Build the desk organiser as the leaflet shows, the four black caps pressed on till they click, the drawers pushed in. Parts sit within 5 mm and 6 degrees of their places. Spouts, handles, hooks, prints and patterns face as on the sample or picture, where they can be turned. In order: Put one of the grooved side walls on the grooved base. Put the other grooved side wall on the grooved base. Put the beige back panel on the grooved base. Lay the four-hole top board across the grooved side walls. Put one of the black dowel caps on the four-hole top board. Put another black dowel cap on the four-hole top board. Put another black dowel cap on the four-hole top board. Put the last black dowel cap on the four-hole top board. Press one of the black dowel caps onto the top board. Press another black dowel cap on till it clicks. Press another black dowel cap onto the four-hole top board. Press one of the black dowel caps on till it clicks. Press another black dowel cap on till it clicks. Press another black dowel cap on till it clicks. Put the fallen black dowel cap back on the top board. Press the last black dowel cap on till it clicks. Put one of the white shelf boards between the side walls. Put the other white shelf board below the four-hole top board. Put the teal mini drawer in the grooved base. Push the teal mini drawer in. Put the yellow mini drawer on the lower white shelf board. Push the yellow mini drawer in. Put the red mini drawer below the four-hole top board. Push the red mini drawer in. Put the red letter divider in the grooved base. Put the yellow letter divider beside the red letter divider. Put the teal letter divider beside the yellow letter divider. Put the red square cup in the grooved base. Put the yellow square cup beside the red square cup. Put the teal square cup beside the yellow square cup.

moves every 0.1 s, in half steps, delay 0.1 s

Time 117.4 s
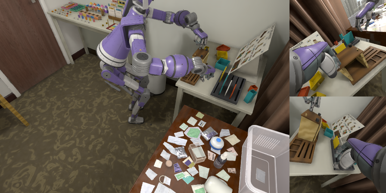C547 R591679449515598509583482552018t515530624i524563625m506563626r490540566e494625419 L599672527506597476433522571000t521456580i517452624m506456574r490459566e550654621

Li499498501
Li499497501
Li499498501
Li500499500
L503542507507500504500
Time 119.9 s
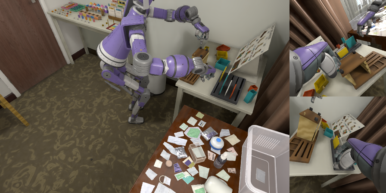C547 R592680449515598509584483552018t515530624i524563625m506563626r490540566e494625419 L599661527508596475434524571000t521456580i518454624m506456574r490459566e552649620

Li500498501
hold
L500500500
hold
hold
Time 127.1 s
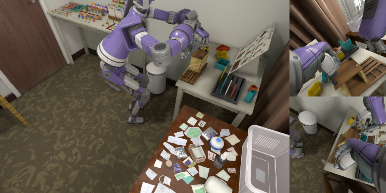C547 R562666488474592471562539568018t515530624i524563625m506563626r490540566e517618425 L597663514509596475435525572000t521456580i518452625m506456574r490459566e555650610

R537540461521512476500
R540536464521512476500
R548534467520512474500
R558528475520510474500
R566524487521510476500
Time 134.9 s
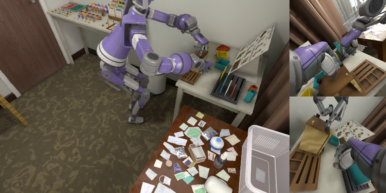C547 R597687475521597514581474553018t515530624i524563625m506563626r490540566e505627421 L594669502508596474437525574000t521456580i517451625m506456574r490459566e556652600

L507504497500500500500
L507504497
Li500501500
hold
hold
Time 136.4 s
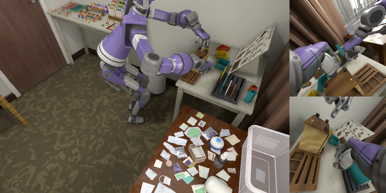C547 R598687474521597514581474553018t515530624i524563625m506563626r490540566e505627421 L594660501509596474437525574000t521456580i517452625m506456574r490459566e557648599

L519506525500496500500
L538510551500490502500e496500538
L548514565500486502500e493502545
L546514565500486500500e491502543
L544514562500486500500
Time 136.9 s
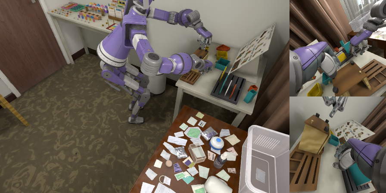C547 R598687474521597514581474553018t515530624i524563625m506563626r490540566e505627421 L601662511510596475432525569000t521456580i517452625m506456574r490459566e557648605

L543512560500486500500
L527508538
L511504515502496500500
hold
hold
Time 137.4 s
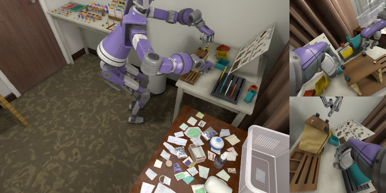C547 R598687474521597514581474553018t515530624i524563625m506563626r490540566e505627421 L608664521512596476427524563000t521456580i517452625m506456574r490459566e555649612

hold
L498512500
L498526500500498500500
L500530500
L500524502
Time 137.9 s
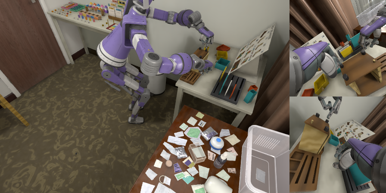C547 R598687474521597514581474553018t515530624i524563625m506563626r490540566e505627421 L608667521512597477426524563000t521456580i517452625m506456574r490459566e554650612

L500526502502500502500
L499538504505500505500
L501550504507498508500
L501562506508498510500
L500568508
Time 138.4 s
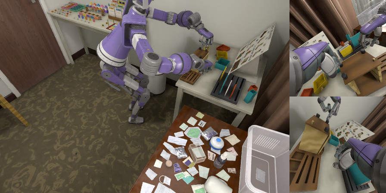C547 R597687474521597514581474553018t515530624i524563625m506563626r490540566e505627421 L608669521512596476426525562000t521456580i517452625m506456574r490459566e554652612

L500572508510498510500
L506504499500500500500i500502499
Li500503499
hold
Li500502499
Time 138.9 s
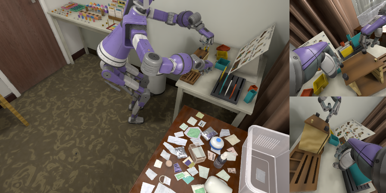C547 R598687474521597514581475553018t515530624i524563625m506563626r490540566e505627421 L609668521512596475426526562000t521456580i517454624m506456574r490459566e553652612

Li500499500
L500506500502500502500i500501500
L498500500
L496488499502500500500
L482478508502502498500
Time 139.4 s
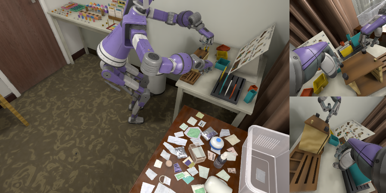C547 R598687474521597514581474553018t515530624i524563625m506563626r490540566e505627421 L609668521511596476426524562000t521456580i517452625m506456574r490459566e554652612

L450480534i500499500
L434490550
L459498532
L486500509i500501500
Li500502500
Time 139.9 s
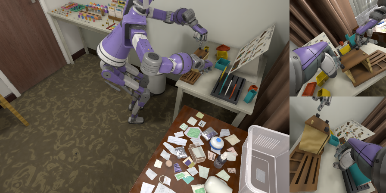C547 R598687475521597514581474553018t515530624i524563625m506563626r490540566e505627421 L599665528512596477426525563000t521456580i517452624m506456574r490459566e550653620

L500500500i500501500
Li500499500
hold
hold
L502508500
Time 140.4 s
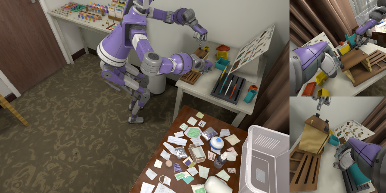C547 R598687474521597514581474553018t515530624i524563625m506563626r490540566e505627421 L599665528512597477426524563000t521456580i518454624m506456574r490459566e550653620

L502516500498500500500i500498501
L502520500e495506505
L500522500500500502500
L500524502501500504500
L499534504505498505500i499499500
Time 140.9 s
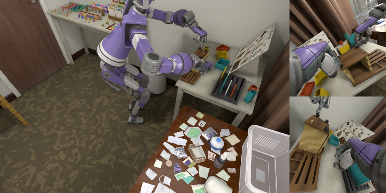C547 R598687474521597514581474553018t515530624i524563625m506563626r490540566e505627421 L599668528512596475426525563000t521456580i518453624m506456574r490459566e550654621

L501546506507498508500
L499556506i499499500
L499560506508500510500
L499564506
Li499497501
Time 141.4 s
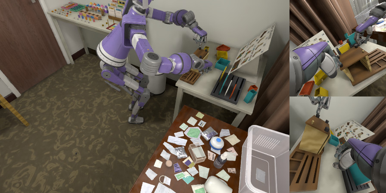C547 R597687474521597514581474553018t515530624i524563625m506563626r490540566e505627421 L599669529511596476426524563000t521456580i517453624m506456574r490459566e549654621

L499566506i499497501
hold
Li499497501
Li499497501
hold
Li499497501
L501572504510498510500
L501576504
L506504499500500500500
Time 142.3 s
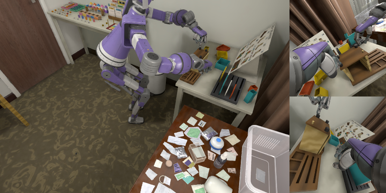C547 R597687474521597514581474553018t515530624i524563625m506563626r490540566e505627421 L599669529511596475426524563000t521456580i517452625m506456574r490459566e549654621

hold
Li500500499
Li500501500
hold
L500506500502500502500i500501500
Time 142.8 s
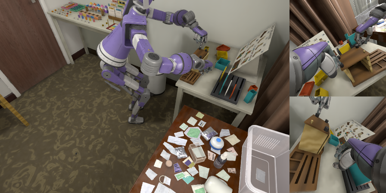C547 R598687474521597514581474553018t515530624i524563625m506563626r490540566e505627421 L599669529511596475426525563000t521456580i517451625m506456574r490459566e549655621

hold
R500502500 Li501504499
L498498502
L496486501502500498500
L496468499i500502499
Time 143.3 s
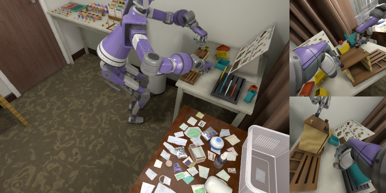C547 R598687474521597514581474553018t515530624i524563625m506563626r490540566e505627421 L599668529511596475426524563000t521456580i517452625m506456574r490459566e549654621

L498454500i499500500
L500460500
L500478500
hold
hold
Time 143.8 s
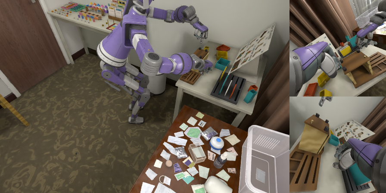C547 R598687474521597514581474553018t515530624i524563625m506563626r490540566e505627421 L599660529512596476426525563000t521456580i517452624m506456574r490459566e551650620

hold
L500462498
L500430498e518456494
L500442500
hold
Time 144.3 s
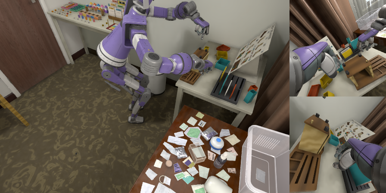C547 R598687474521597514581474553018t515530624i524563625m506563626r490540566e505627421 L599653528512596476426525563000t521456580i517452624m506456574r490459566e553646619

hold
hold
hold
B497498497
L500500500 B492495493
B487491487
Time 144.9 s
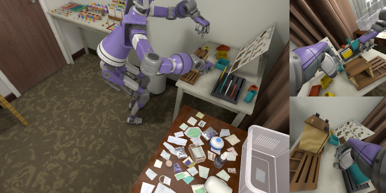C547 R597687473521597514581475553018t515530624i524563625m506563626r490540566e505627421 L599650528511596476427524563000t521456580i517452624m506456574r490459566e554644619

B481486482
B475482477
B470480473
B465477468
B461474463
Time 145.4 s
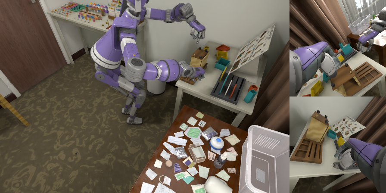C547 R579687454522597513585475546018t515530624i524563625m506563626r490540566e485627411 L584650508509596475432524569000t521456580i517452624m506456574r490459566e548644605

B457471460
B453469456
B450467454
B448466452
B445465450
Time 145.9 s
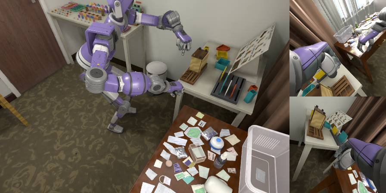C547 R539687421524597509591474532018t515530624i524563625m506563626r490540566e441627394 L553650474505596474444524579000t521456580i517452624m506456574r490459566e533644576

B444464448
B443463447
B444464448
B443464448
B444464449
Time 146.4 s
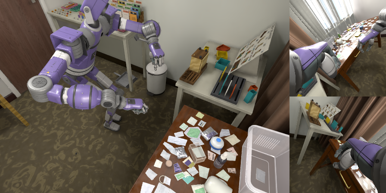C547 R484687391525597504596474514018t515530624i524563625m506563626r490540566e383627382 L508650439501596474460524588000t521456580i517452624m506456574r490459566e508644543

B445464449
B447466451
B450468454
B454469457
B458472461
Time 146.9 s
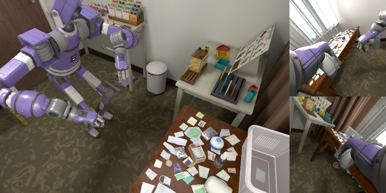C547 R428687372526597500597474497018t515530624i524563625m506563626r490540566e327627381 L460650416496596474476524594000t521456580i517452624m506456574r490459566e478644518

B462474464
B466477469
B471480473
B477485478
B483488483
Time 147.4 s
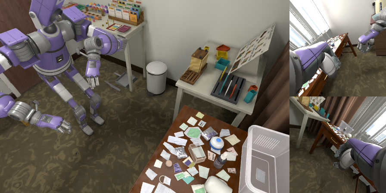C547 R389687365526597497596474486018t515530624i524563625m506563626r490540566e288627387 L427650405493596474487525596000t521456580i517452624m506456574r490459566e455644503

B488492489
B494495494
hold
hold
hold
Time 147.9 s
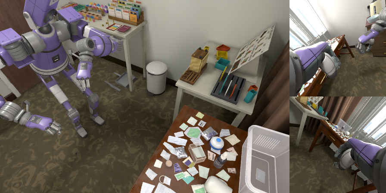C547 R380687364525597496595474483018t515530624i524563625m506563626r490540566e276627389 L419650403492596475490525596000t521456580i517452624m506456574r490459566e448644499

hold
hold
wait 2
R500502500 L500502500
R500508500e500510500 L500508500e498514498
R500518500e500522500 L500516500e497528495
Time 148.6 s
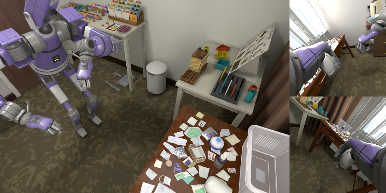C547 R380687364525597496595474483018t515530624i524563625m506563626r490540566e277627389 L419650403492596475490525596000t521456580i517452624m506456574r490459566e449644499

R500526500e498530500 L500526500e495538493
R500530500e498536500 L500532500e497544493
R500538500e498542500 L500540500e498550491
R500546500e500546500 L500546500e500556492
R500552500e500548498 L500552498e499560494
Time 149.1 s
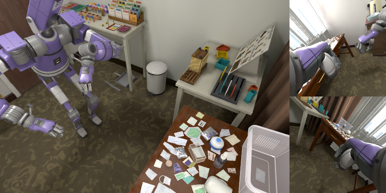C547 R380695364525597496595475483018t515530624i524563625m506563626r490540566e277635389 L419658403492596475490524596000t521456580i517452624m506456574r490459566e448654498

R500556500e502550498 L500556498e499562494
R500552500e500548498 L500552500e499560494
R500548500e500546498 L500548500e499556494
R500542500e500540498 L500542500e502548492
R500544500502500502500e500540498 L500542500502500502500e504550493
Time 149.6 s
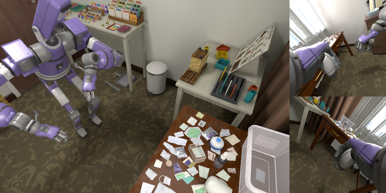C547 R381709364525597496595474483018t515530624i524563625m506563626r490540566e277648389 L419672402492596475490525596000t521456580i517452624m506456574r490459566e448670496

R500542498e501542496 L500542500e504550491
R500546500e500544498 L500548500e504554491
R500544500e498544498 L500544498e504554491
R500538500e498540498 L500538498e504548489
R500544500e500540498 L500544500e506552491
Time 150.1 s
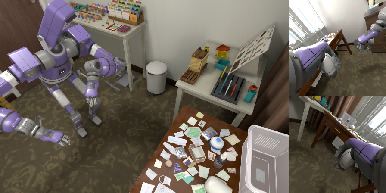C547 R381720364524597497595475483018t515530624i524563625m506563626r490540566e277659388 L419683402491596475490524597000t521456580i517452624m506456574r490459566e449684494

R502542498e500540498 L500544500e506552491
R502544500e500540498 L500542500e506552489
R500544500e500538498 L502542500e506552489
R498542500e500538498 L500544500e507554487
R500544500e500540498 L500544500e507554487
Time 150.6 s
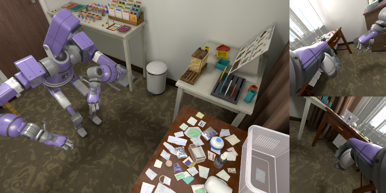C547 R381732364524597496595475483018t515530624i524563625m506563626r490540566e277669387 L419695402491596475490524597000t521456580i517452624m506456574r490459566e450698492

R500544500e500540498 L500544500e507554487
R500544500e500538498 L500542500e507552487
R502540500e500536498 L500540500e507550485
R500540500e500534498 L500538500e507548485
R500542500e502532498 L500542500e507550487
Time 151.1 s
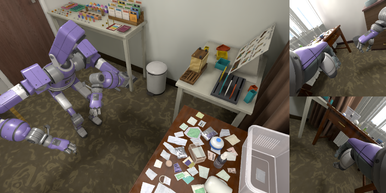C547 R381743364524597496595475482018t515530624i524563625m506563626r490540566e277680387 L419706402491596475490524597000t521456580i517452624m506456574r490459566e452712488

R502540500e502532498 L500542500e505550487
R500540500e502530498 L500538500e505548487
R500540500e502528498 L498540500e505548487
R500542500500500498500e502528498 L498542500498500498500e504548489
R500540500e502528498 L500540500e504548491
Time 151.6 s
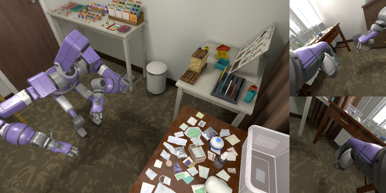C547 R381753364524597496595475482018t515530624i524563625m506563626r490540566e278688386 L419716402491596475490524597000t521456580i517452624m506456574r490459566e454725485

R500536500498500500500e502526498 L500538502e504544491
R500536500e505524497 L500536502e502542492
R500536500e505520497 L500534500e500540492
R500528500e504516499 L500528500e499534494
R500522502e502512498 L498522500e499526496
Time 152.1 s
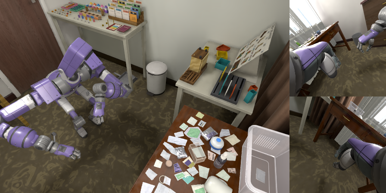C547 R381764364525597496595475483018t515530624i524563625m506563626r490540566e279695385 L419727402492596475490525596000t521456580i517452624m506456574r490459566e454737483

R500514500e502504498 L498514500e498516500
L500508502e494510499
L500504502e498506502
hold
hold
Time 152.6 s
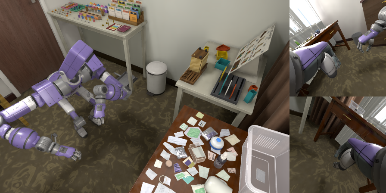C547 R381767364525597496595475483018t515530624i524563625m506563626r490540566e280696385 L419730403492596475490525596000t521456580i517452624m506456574r490459566e454741482

R495506503t500499500m500501500
R475534519501500504500t500496500i500504500m500504500
R453566537502502509500
R443580549504502511500
R444580552504502511500
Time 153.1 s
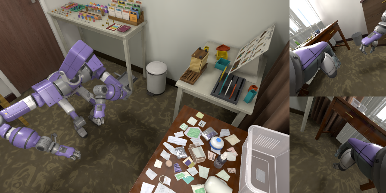C547 R375774368522598496596478482024t515528624i524566625m506566626r490540566e279695385 L419730403492596475490525596000t521456580i517452624m506456574r490459566e454741482

R444580554502504511500
R446582554501504513500
R443586558503504513500
R443584556505504513500
R443584556505506515500
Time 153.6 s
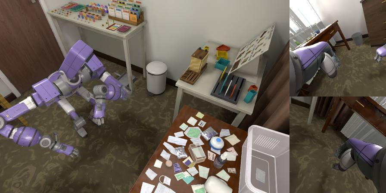C547 R361795382512599498597488478026t515527624i524567625m506567626r490540566e275702389 L419730403492596475490525596000t521456580i517452624m506456574r490459566e454741482

R444584554505506515500
R444582554505506515500
R443584556505506515500
R446584554505506515500
R448582554505508515500e537552479
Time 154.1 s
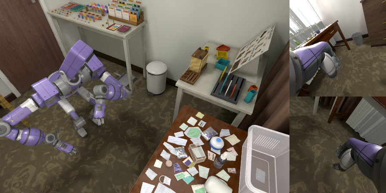C547 R345817396499600502596501473026t515527624i524567625m506567626r490540566e279710385 L419730403492596475490525596000t521456580i517452624m506456574r490459566e454741482

R448582554506510518500e533562489
R448582552506510518500e532566494
R448584552506510518500e535572499
R449582550505510517500e536570502
R448584552504510519500e539574508
